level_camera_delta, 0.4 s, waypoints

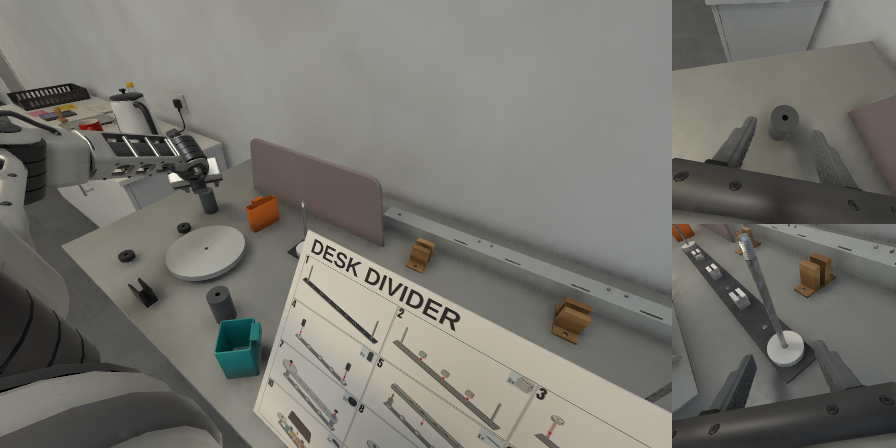R 449 448 127, -33 58 75, 91 0 41, 68. L -361 393 671, -29 71 64, 91 0 42, 63. Base. Head 36 38. Camera 1252, 0 62 79, 100 0 0

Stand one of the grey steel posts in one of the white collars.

R500500500500500500500 L485551537500500501500 E500500
